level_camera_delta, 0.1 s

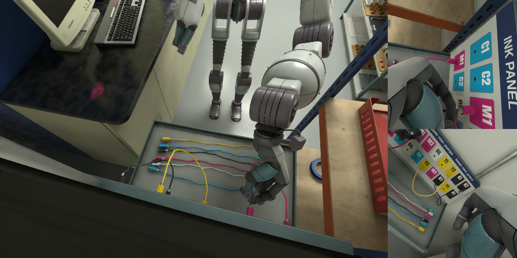R -62 405 511, -31 95 1, -24 -7 -97, 17, tips 24 32 133, 26 84 135, 8 54 92. L 107 539 65, -59 50 -63, -72 -69 13, 0, tips 27 -46 133, 28 -63 136, 9 -56 79. Base. Camera 1539, -7 88 46, 100 7 0

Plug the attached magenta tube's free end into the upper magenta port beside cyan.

R500499500500500500501t500500500i500500500m500500500 L499503500500500500501t498498497i500497495m500502508 B500500500
